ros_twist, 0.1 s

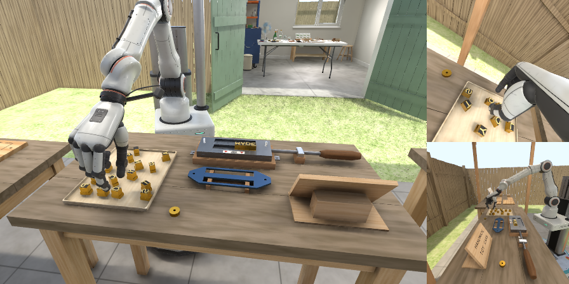R 698 -196 918, 5 -2 -100, 89 -45 6, 22, tips 21 36 176, 22 97 178, 9 62 105, -14 57 94, -31 55 85. Base. Camera 1246 -40 1294, -86 17 -47, 20 98 -1

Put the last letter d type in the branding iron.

twist: {linear: {x: -0.004, y: 0.001, z: -0.063}, angular: {x: -0.01, y: -0.06, z: -0.04}}
gripper: {position: 0.015}
thumb: {thumb_x: 0.000, thumb_y: 0.000, thumb_z: 0.000}
index: {index_x: 0.000, index_y: 0.000, index_z: 0.000}
middle: {middle_x: 0.000, middle_y: 0.000, middle_z: 0.000}
ring: {ring_x: 0.000, ring_y: 0.000, ring_z: 0.000}
little: {little_x: 0.000, little_y: 0.000, little_z: 0.000}
cmd_vel: {linear: {x: 0.000, y: 0.000}, angular: {z: 0.00}}
